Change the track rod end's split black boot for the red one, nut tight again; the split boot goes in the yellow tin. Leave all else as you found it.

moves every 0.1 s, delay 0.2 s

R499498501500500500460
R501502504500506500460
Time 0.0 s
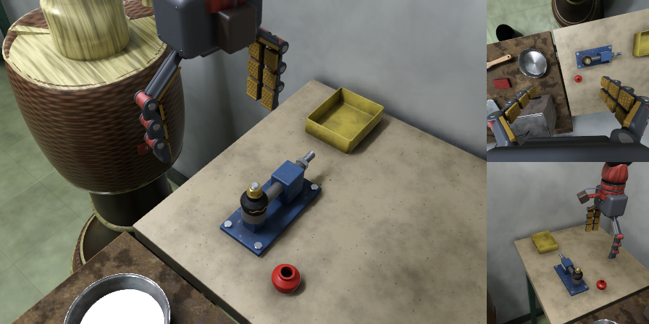C547 R493587344500600500575500566132e440483429

R504508509500515500460
R507516515500526500500
R511522520500536500500
R513527523500543500460
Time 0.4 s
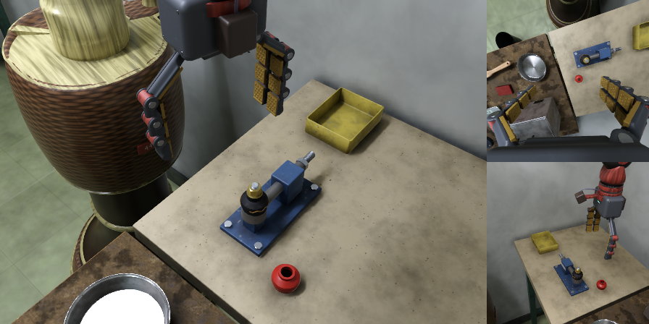C547 R495591347499600500587501550127e441484430

R513529524500545500460
R512530523500545499460
R511531522500545499460
R509531519500546500460
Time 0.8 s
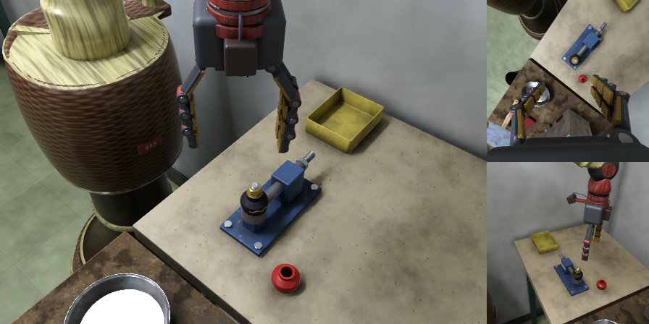C547 R501603356499600500599501490092e444485431

R507530515500546500460
R505527510500546499460
R502523506500545499500
R500517503500540499500
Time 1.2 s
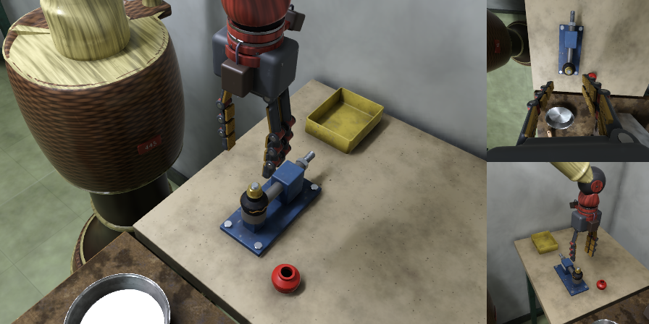C547 R505616362499600500573501431055e448487429

R499513502500531500500
R499506501500519500500
R499501500500508500500
hold
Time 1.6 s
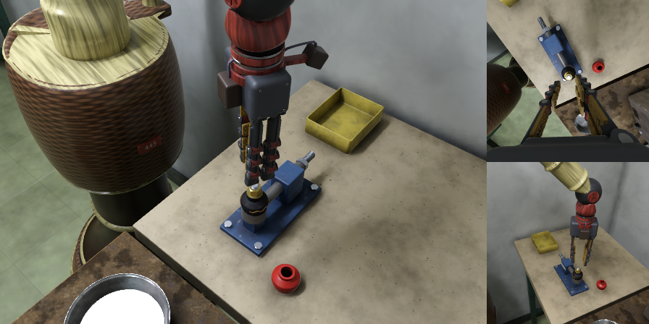C547 R505623363499600500535501406034e451489427

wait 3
R498498500
R497497501
hold
hold
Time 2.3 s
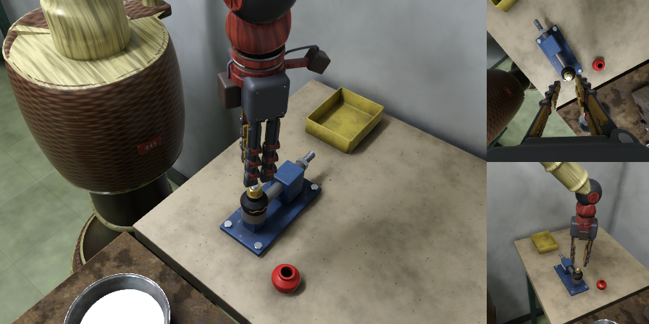C547 R505622363499600501534501406034e450489427

hold
hold
R500508499
R501516499500501500500
R501522499
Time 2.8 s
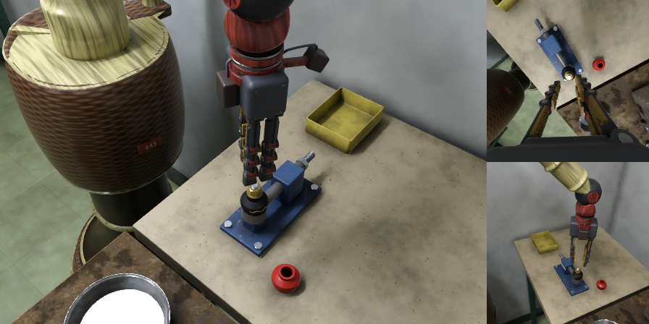C547 R505622363499600500534501406034e451489427

R501521499500500499474
R499517500
R498510501
R498504501499500500500
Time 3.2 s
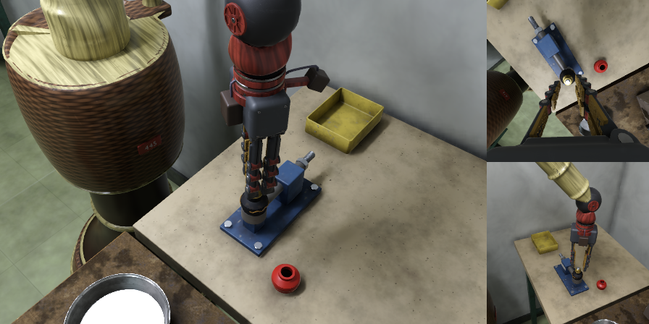C547 R506632363500600501533501406034e454493423

hold
hold
R499499500
hold
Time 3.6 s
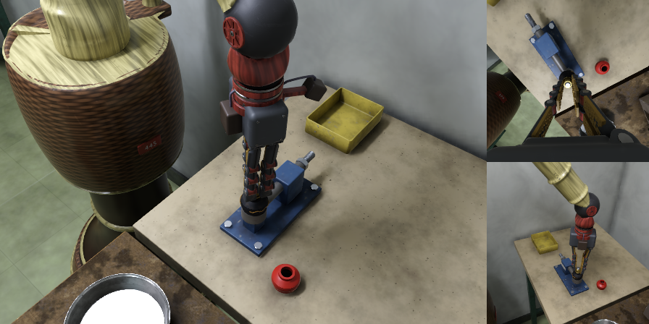C547 R506634363500600500533500406019e455493422

hold
R499499500500495500500
R499499500500489500500
R499499500500480500500
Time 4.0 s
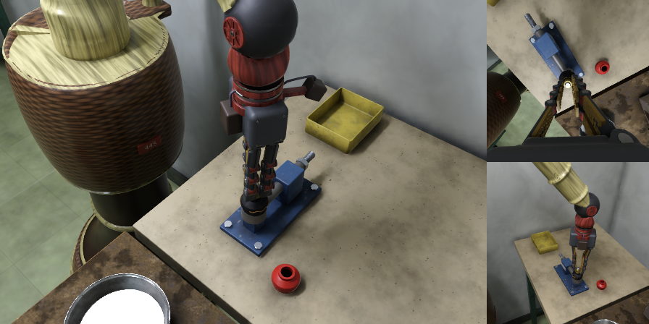C547 R506634363500600500534500406018e455493422

R499499500500471500500
R499499500500458500500
R498499500500447500500
R498499501500442500500
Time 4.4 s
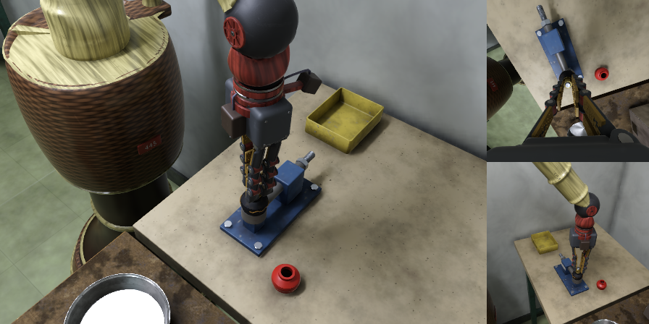C547 R506634363499600500562500421018e455493422

R498499501500441500500
R498499501501441500500
R498499501501441500500
R497499501500441500500
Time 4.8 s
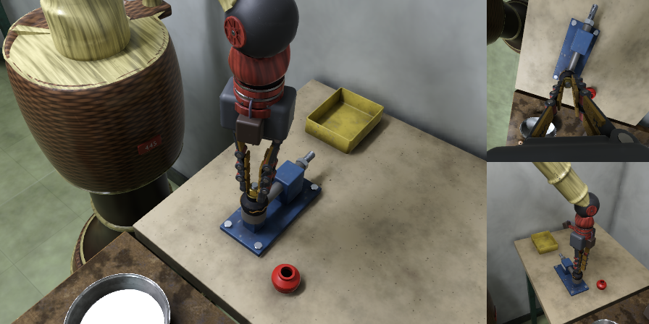C547 R506634363500600499600500491018e454493423

R497499501500441500500
R497499501500441500500
R497499501500441500500
R496499501500441500500
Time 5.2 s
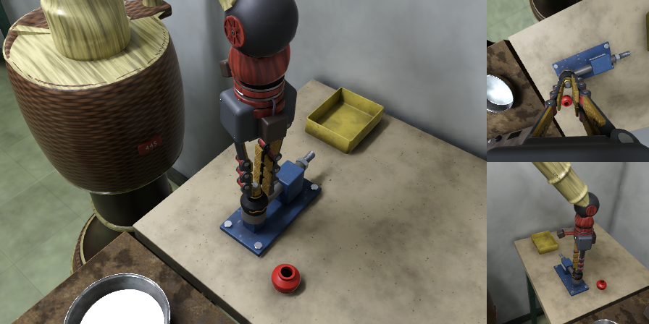C547 R506634363500600499574500568018e454493423

R496499501500441501500
R496499500500441501500
R496499500500440501500
R496499500500440500500
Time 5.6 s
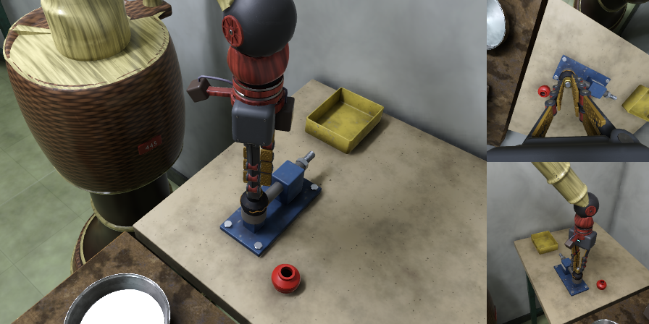C547 R506633363501600499499501600018e454493423

R496499500500441500500
R496499499500441501500
R496499499499441501500
R497499499499441500500
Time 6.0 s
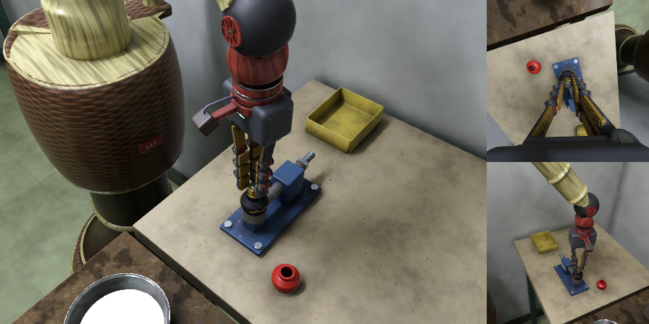C547 R506633363501600500425500566018e454493423

R497499499499441500512
R497499499500442500500
R497499499500447500500
R498499499499466500500
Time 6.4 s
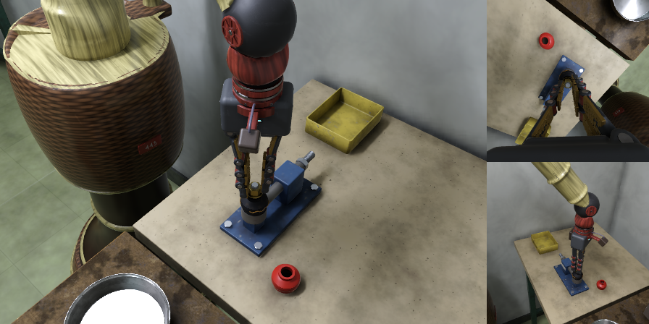C547 R506633363500600500401500489018e454494423

R498499499
hold
hold
hold
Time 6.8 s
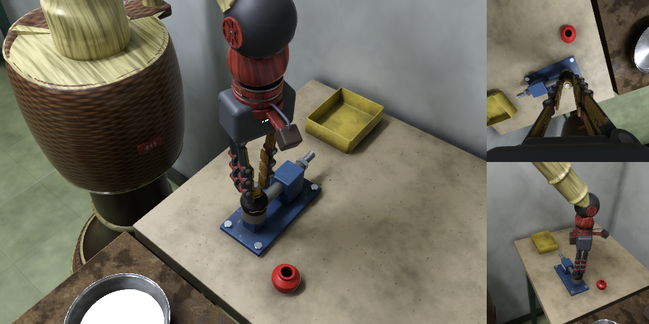C547 R505634363500600500413500451030e454494423

hold
R498498500500523500500
R498498500500546500500
R499499500500558500500
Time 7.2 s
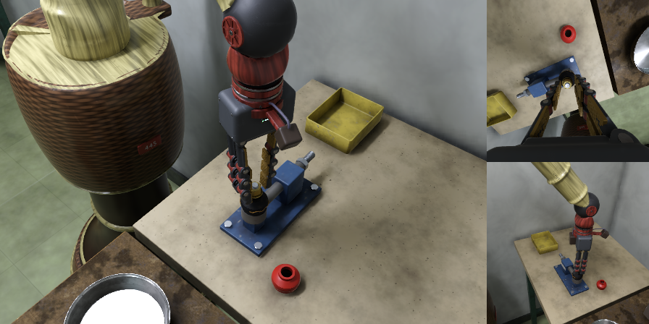C547 R506633363500600500412500453030e454494423

R499499500500559500500e504500495
R499499500500559500500
R499498500500559500500
R498499501500559500500
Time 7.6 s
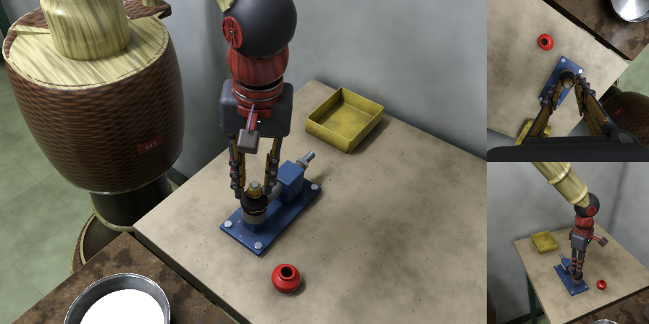C547 R506633363500600500405500531030e454493422

R498498500500559500500
R498498500500559500500
R499498500500559500500
R499498500500559500500
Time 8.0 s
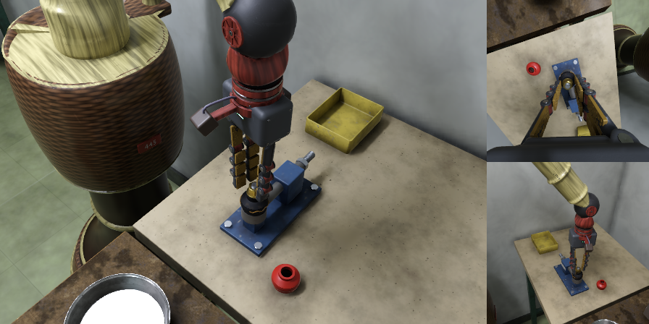C547 R505634363500600500459500591030e454493422

R499498500500559500500
R498499500500559500500
R498499501500559500500
R498499501500559500500
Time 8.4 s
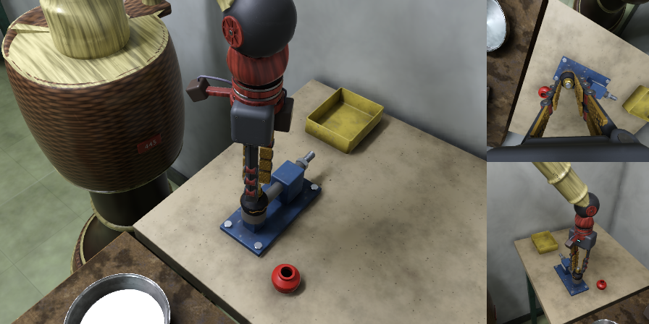C547 R506633363500600500541500591030e454493423

R499498500500559500500
R499498500500559500500
R499498500500559500500
R498499501500559500500
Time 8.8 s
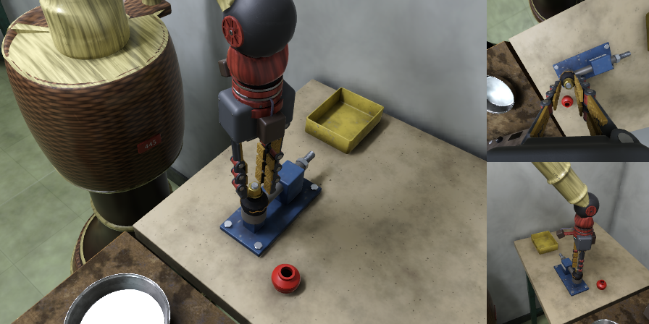C547 R506633363500600500595500531030e454493423

R499499500500559500500
R499499500500559500500
R499498500500559500500
R498498501500559500500
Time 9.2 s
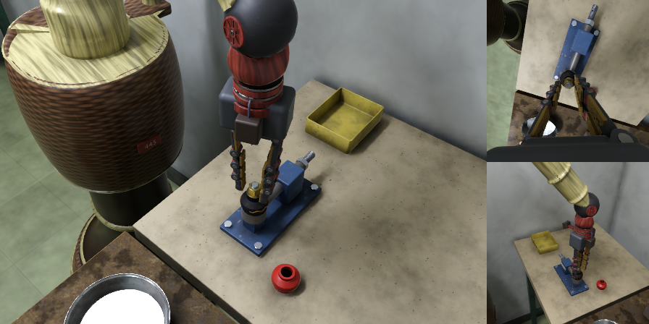C547 R506634363499600500587500450030e455493422

R498498500500558500478
R498499500500550500500
R499499500500540500500
R499498500500523500500
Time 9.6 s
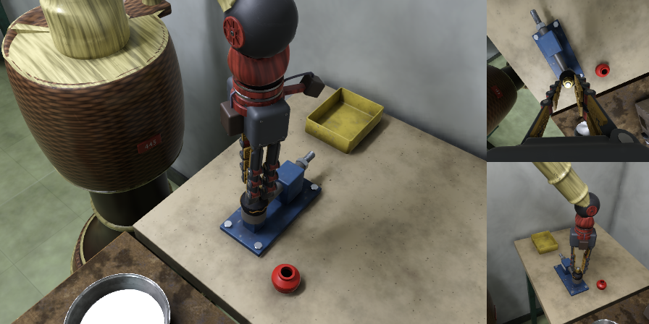C547 R505633363499600500523501403030e454493422

R499498500
hold
hold
hold
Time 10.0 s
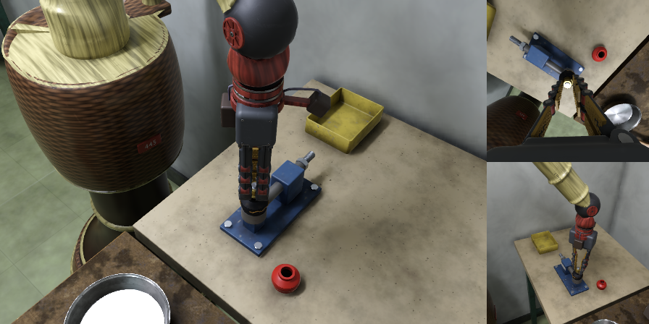C547 R506633363500600501495501400019e454494422

hold
R499498500499477500500
R499498500500454499500
R498498500500442499500
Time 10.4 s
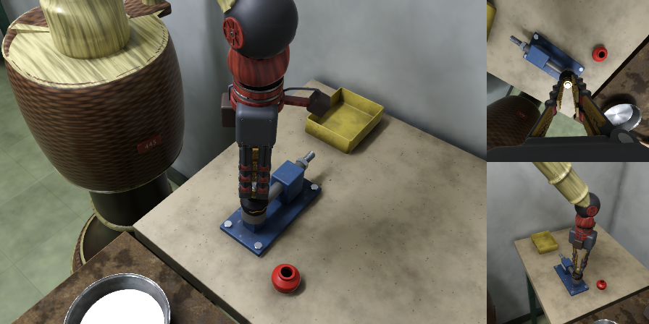C547 R506633363500600501497501400018e454494422

R498498500500442499500
R498498501500441500500
R498498501500441500500
R498498501500441500500
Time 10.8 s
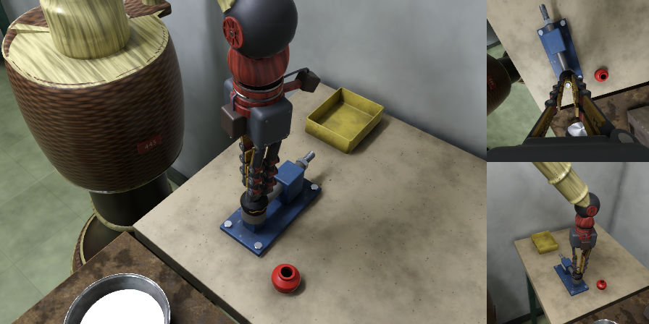C547 R506633363500600500570500429018e454493423

R498498501500441500500
R497498501500441500500
R497498502500441500500
R497498502501441500500
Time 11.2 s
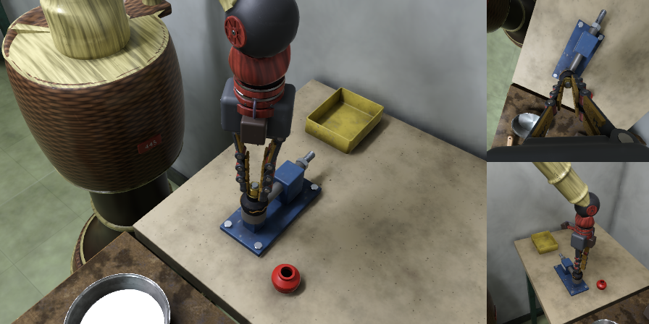C547 R506633363500600500600501504018e454493423

R497498502501440500500
R496498501501441500500
R496498501500441500500
R496498501500441500500
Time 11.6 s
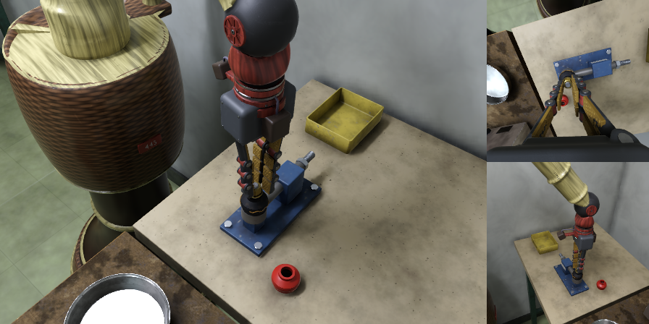C547 R506633363500600499564500577018e454493423

R496498501500441501500
R496498501500441501500
R496498500500441501500
R496498500500441501500
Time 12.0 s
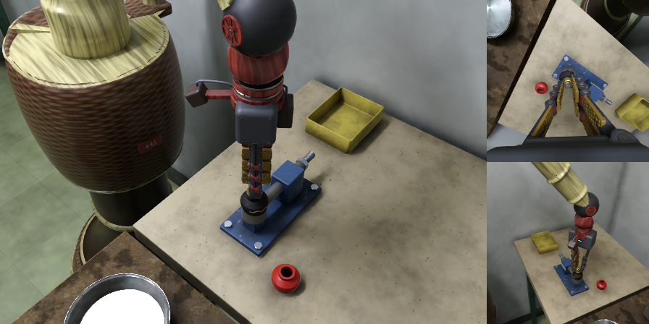C547 R506633363501600500486501599018e454493423

R496498500500441500500
R496498500500441500500
R496498499499441500500
R496498499499440500500
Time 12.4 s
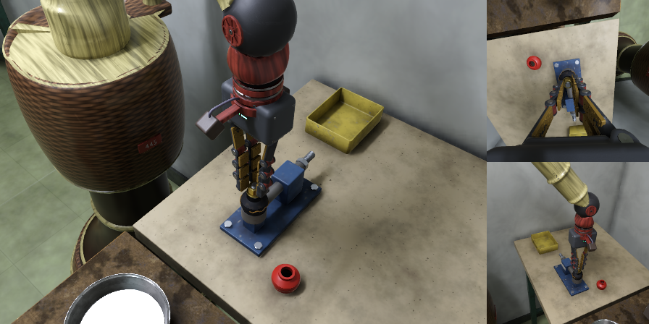C547 R506633363501600501417501556018e454493423

R497498499499442500512
R497498499499450500500
R497498499499461500500
R497498499499478500500
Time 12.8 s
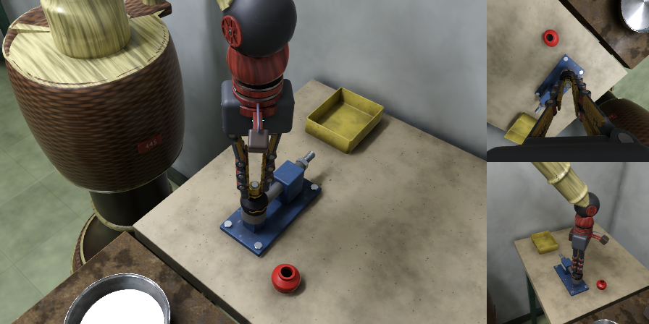C547 R506633363500600501403501477018e454494423

R498499499500492500500
R499499501500499500500
hold
hold
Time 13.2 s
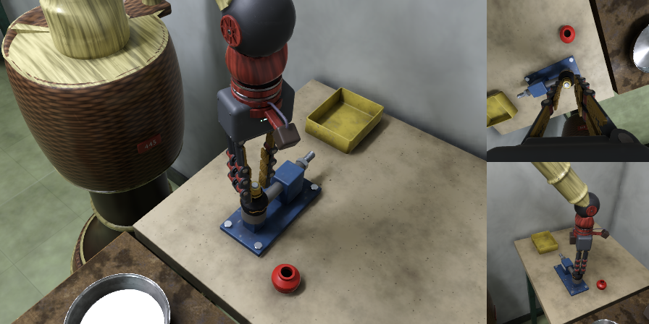C547 R505633363500600501412500452030e454494423

hold
hold
R498498500500523500500
R498498500500546500500
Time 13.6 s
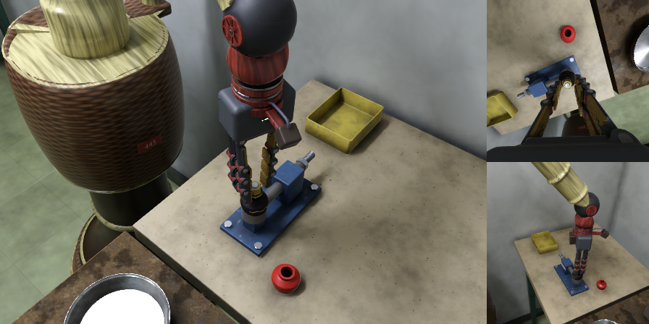C547 R506633363500600500412500452030e454494423

R498499500500558500500
R499499500500559500500
R499499500500559500500
R499498500500559500500
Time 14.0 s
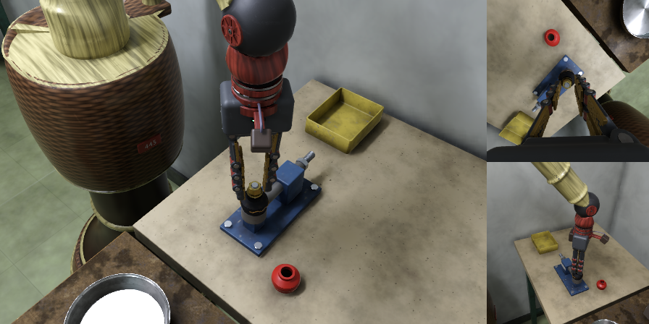C547 R505633363500600500401500512030e454494423

R498498500500559500500
R498498500500559500500
R499499500500559500500
R499499500500559500500
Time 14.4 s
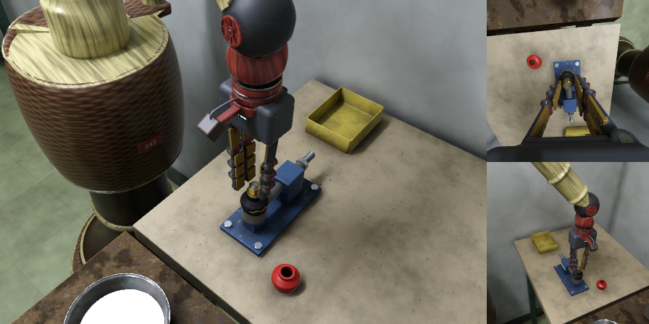C547 R505633363500600500442500581030e454494423

R499498500500559500500
R499498501500559500500
R499498501500559500500
R498499501500559500500
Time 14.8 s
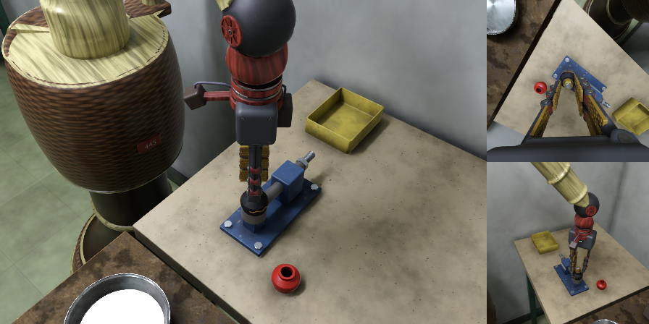C547 R505633363500600500522500598030e454494423

R498498500500559500500
R498498500500559500500
R499498500500559500500
R499499500500559500500
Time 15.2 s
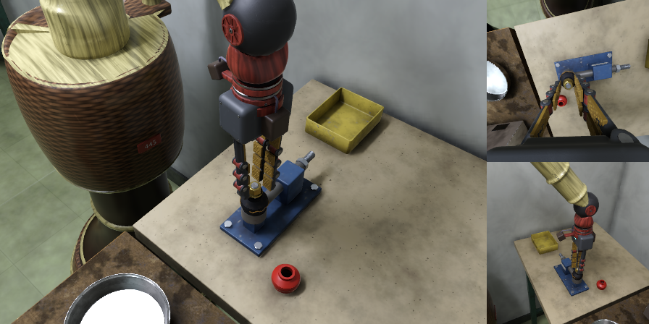C547 R505633363500600499587500549030e454494423

R499499500500559500500
R499499500500559500500
R498498500500559500500
R498498501500559500500
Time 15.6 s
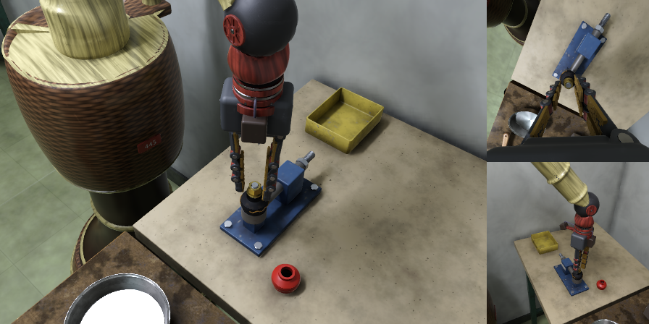C547 R505633363499600500595501469030e454494423

R499498501500559500500
R499498500500558500478
R499498500500552500500
R498498500500543500500
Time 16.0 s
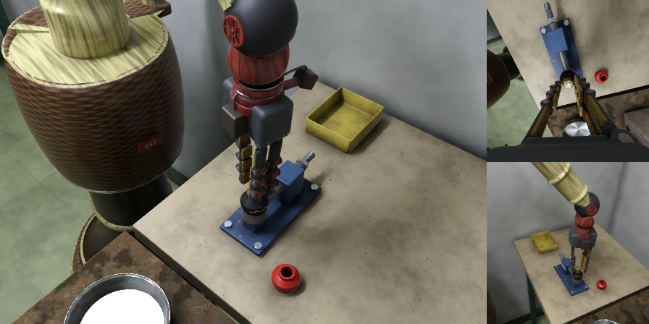C547 R505633363499600500540501409030e454494423

R498499500500526500500
hold
R499499500499502500500
hold
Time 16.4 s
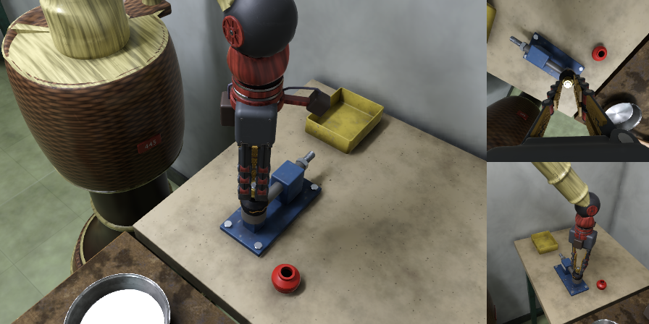C547 R505633363499600501491501400020e454494423

R499498500
hold
hold
R499498500500477499500
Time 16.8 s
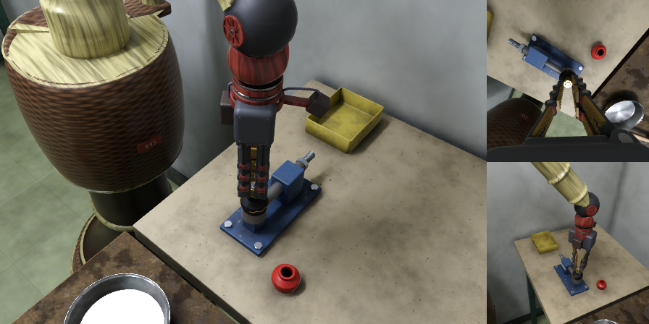C547 R505633363499600500490500400018e454494423

R499498500500453499500
R499498500500442499500
R499498501500441500500
R499498501500441500500
